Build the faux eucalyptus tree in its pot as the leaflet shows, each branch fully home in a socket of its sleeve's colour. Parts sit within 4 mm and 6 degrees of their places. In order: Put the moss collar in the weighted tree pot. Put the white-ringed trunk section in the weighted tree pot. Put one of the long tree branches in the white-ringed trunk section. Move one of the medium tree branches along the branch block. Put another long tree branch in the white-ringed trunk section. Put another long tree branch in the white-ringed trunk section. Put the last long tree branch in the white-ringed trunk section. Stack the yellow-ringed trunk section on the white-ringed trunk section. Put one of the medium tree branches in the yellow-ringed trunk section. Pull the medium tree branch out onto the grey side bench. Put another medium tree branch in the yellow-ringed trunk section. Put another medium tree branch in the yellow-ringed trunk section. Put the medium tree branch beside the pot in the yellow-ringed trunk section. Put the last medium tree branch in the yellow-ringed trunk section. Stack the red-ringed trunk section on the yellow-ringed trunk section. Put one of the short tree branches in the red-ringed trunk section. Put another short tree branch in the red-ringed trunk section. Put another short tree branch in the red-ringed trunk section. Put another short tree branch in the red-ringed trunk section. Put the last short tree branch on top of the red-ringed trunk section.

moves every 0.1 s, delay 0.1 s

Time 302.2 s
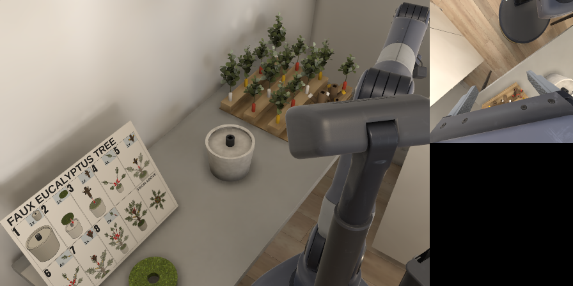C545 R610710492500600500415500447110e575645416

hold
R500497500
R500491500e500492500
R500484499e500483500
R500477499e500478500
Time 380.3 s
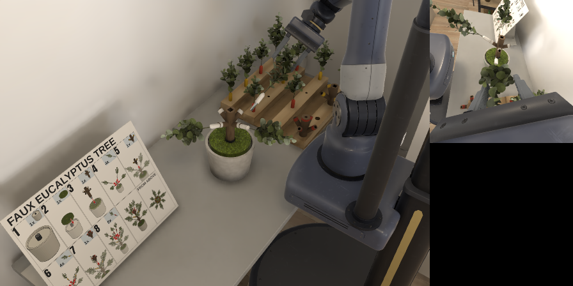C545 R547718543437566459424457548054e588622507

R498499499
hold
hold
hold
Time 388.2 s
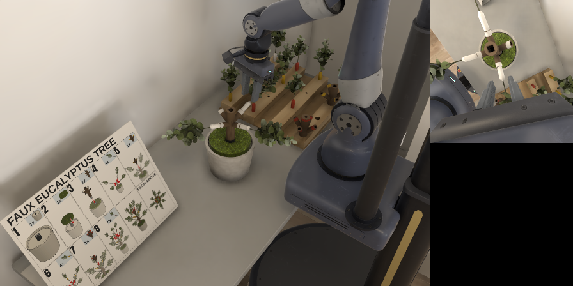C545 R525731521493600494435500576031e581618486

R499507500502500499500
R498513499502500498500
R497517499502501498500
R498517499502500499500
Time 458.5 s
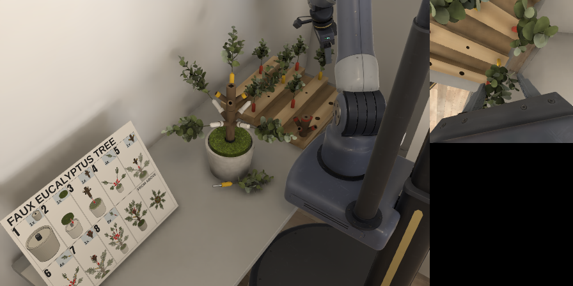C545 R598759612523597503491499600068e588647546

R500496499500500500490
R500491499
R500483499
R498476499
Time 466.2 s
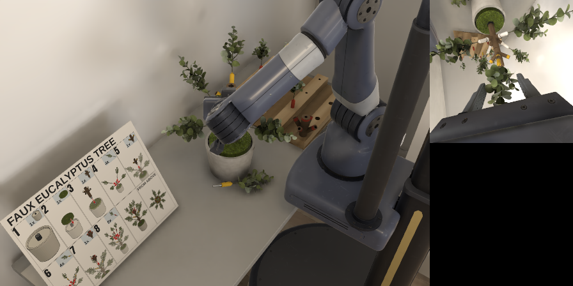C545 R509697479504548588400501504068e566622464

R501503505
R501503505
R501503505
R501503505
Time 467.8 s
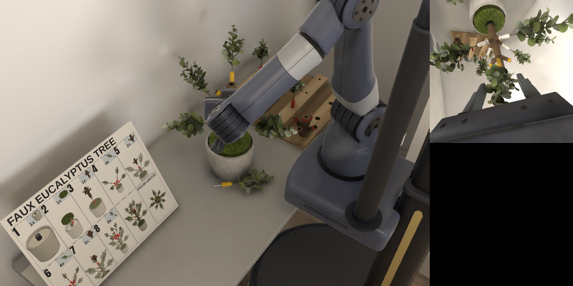C545 R509702484504547588400501504068e565622465

hold
hold
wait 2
R500500501500500500524
hold
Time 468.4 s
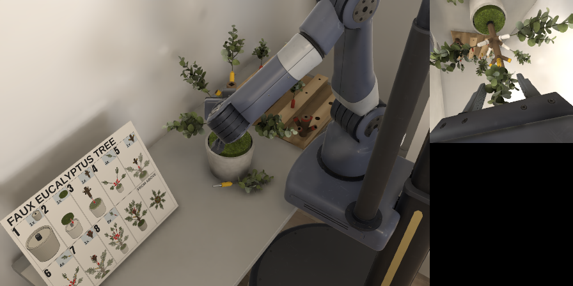C545 R509701484504547588400502504068e565622465

hold
R501499501
hold
hold
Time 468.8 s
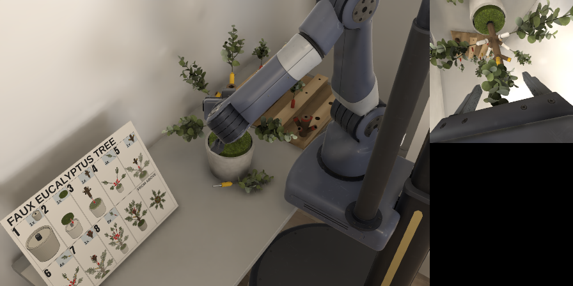C545 R509701484504547588400502504092e565622465

hold
R501497496
R501494490
R500488479
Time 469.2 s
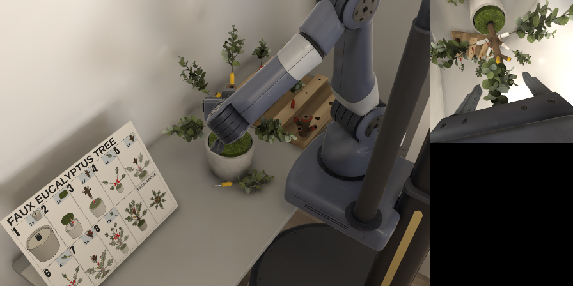C545 R509701483504547588400502504092e565622465

R499482469500500500460
R499475466500500500460
R498470468500500499460
R487479472499493493460
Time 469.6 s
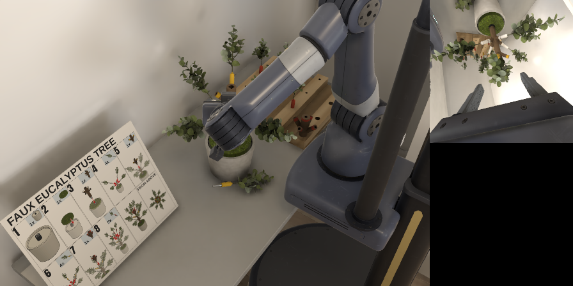C545 R508690468504548588400502504074e565622460

R474496475499484486462
R468513478500478479500
R469526480502475473500
R478532485505474470500
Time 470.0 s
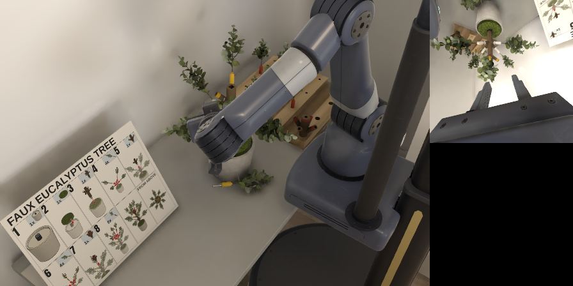C545 R497692458494548587406526479043e561625455

R487535491509475468500
R494534497511476467500
R497534499512477466500
R500534500512478466500
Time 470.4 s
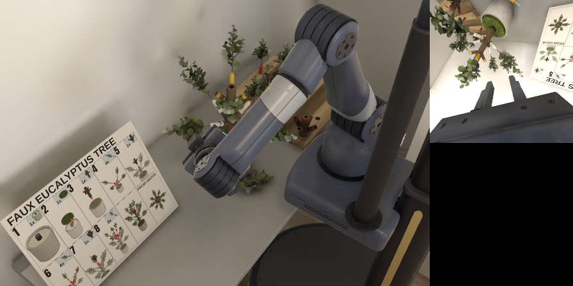C545 R491709454483541590448574457036e551633445

R501533500513479465500
R502532501513480465500
R503533502514481465500
R504532503514482466500
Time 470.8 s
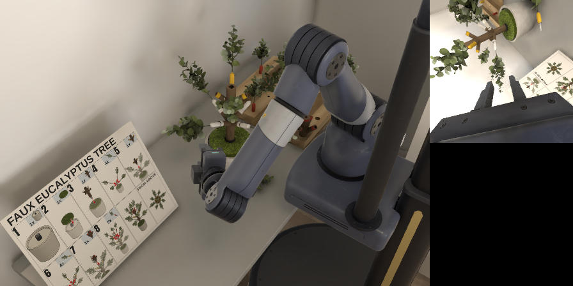C545 R492722454476534591499593464036e548638440

R505531503514482465500
R506530504514482465500
R507531505515482465500
R509531506516483464500
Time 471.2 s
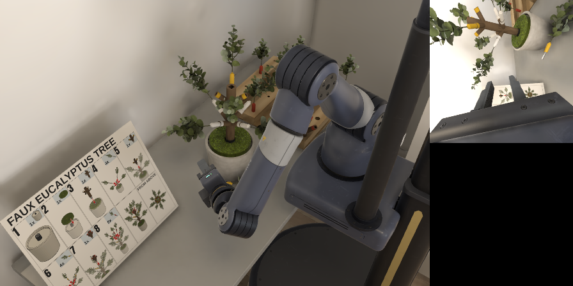C545 R494737456466529590560580496036e542646432

R509529506516483464500
R510529507517484465500
R511528507517484465500
R512528508517484465500
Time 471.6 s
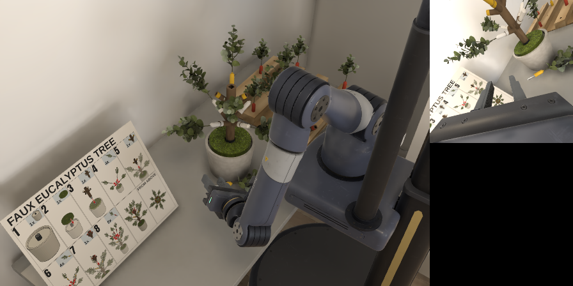C545 R498750458459526587588535531036e539654426

R513527509517485465500
R514526510518485465500
R515525511518485465500
R515524512518485466500
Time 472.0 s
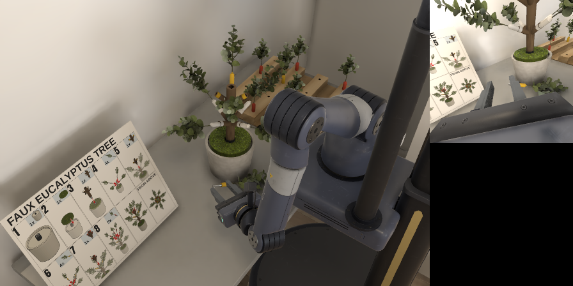C545 R503761462454526585584484551036e538661421

R516524512519485465500
R517523513519486465500
R517521513519487467500
R516518513517487470500
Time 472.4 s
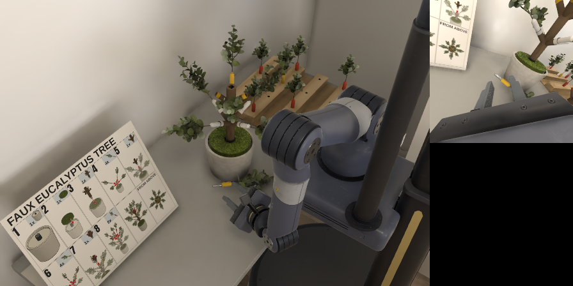C545 R511772467449528581544427552036e536672415

R515515512515489473500
R512511510512492479500
R508508507508494486500
R504503504504497493500
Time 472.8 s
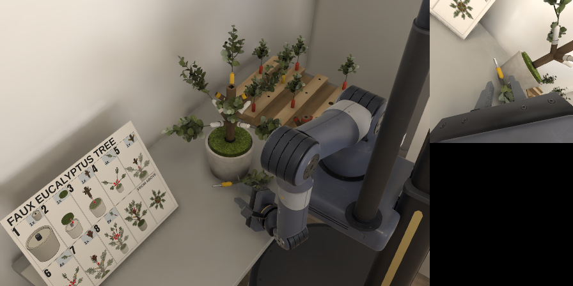C545 R516777471447530580511409541036e536678412

R502501502
R501500501
hold
hold
R498501504
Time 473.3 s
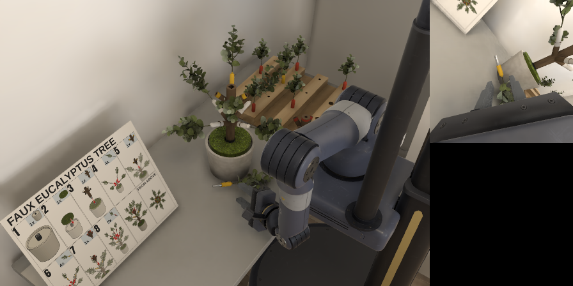C545 R517778472447530580508409540036e536678412

R496502507
R493504512500500499500
R490506517
R488508519
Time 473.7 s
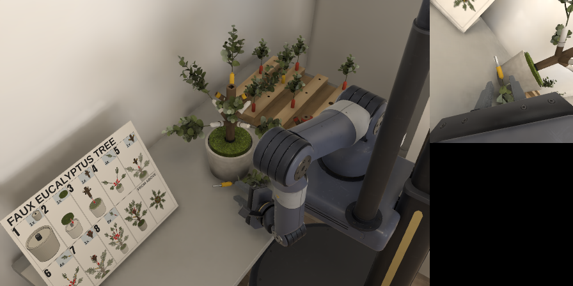C545 R514780477448530580508408540036e531680416

R488508519
R490506516500501500500
R492505513
R495503508
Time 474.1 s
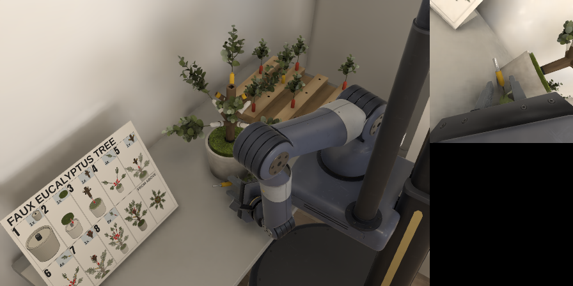C545 R509782483449530580508408539036e524683422

R498501504499499500464
hold
R500499500500500500500
hold
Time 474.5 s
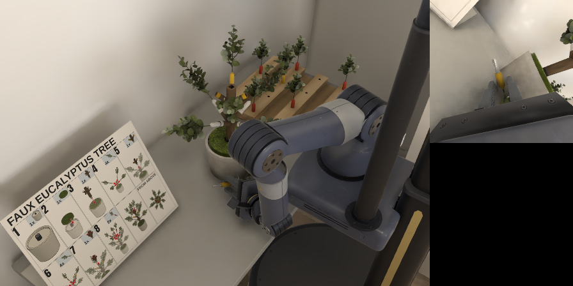C545 R508783484448531580508409540022e521684424

hold
R501500501
R501499501
R501496499
R500492496
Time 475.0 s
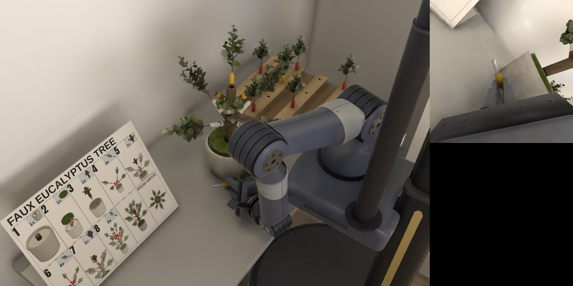C545 R508783484449530580508409540012e522683424

R501486492
R501480489
R499476486499501501500
R496476484496503503500
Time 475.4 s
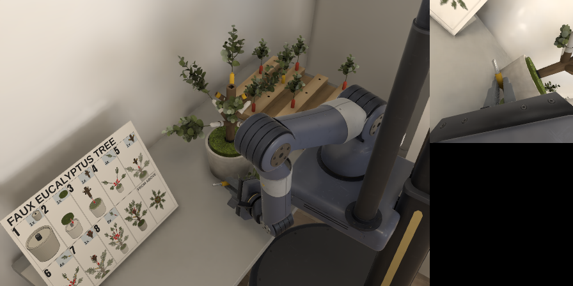C545 R508776480448531580508409540012e527673423

R484478482488508511500
R470480479480514519500
R461477478475517524500
R457472479473518526500
